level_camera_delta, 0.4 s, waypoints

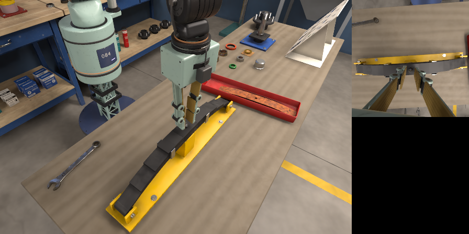R 38 479 475, 0 100 0, 76 0 65, 30. Camera 645, 1 71 71, 100 -2 0

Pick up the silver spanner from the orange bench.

R456471492500471500503
